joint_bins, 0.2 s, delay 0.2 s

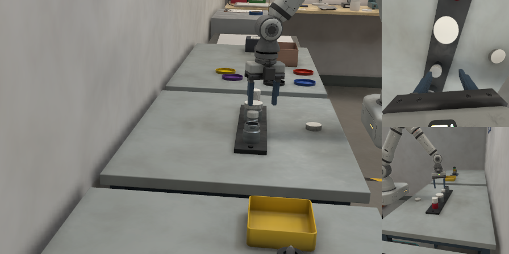R joints -13 24 120 -3 35 85, 500 98 104, 2 -2 -100, -94 -35 -1, 66. Torso joints 543. Base. Camera 513 1770 539, 12 -95 -30, -99 -13 2

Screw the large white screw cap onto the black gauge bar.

131 119 144 130 115 42 157 128 128 128 128
